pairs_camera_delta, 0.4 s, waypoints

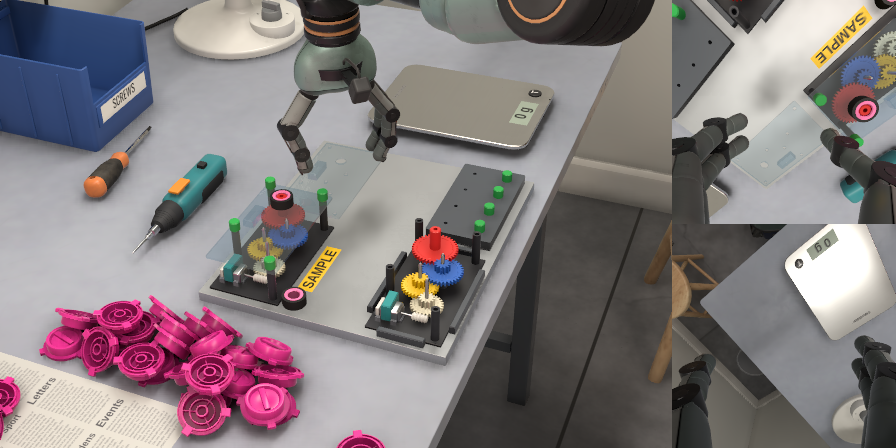R 233 -403 1419, 4 81 59, -83 35 -42, 126, tips 0 -75 146, 12 74 147, -12 74 147. L 6 -81 1204, 7 80 59, -94 24 -22, 68, tips 0 44 145, 12 -42 147, -12 -41 146. Base. Camera 735, -4 -81 -59

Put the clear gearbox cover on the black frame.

R: position x=+0 y=+0 z=+0 rotation rx=+0.0 ry=-0.1 rz=+0.1 | L: position x=-6 y=-17 z=+48 rotation rx=+1.3 ry=+25.8 rz=+20.6 grip=+1 thumb thumb_x=+0 thumb_y=+0 thumb_z=+0 | base forward=+0 left=+0 turn_left=+0.0
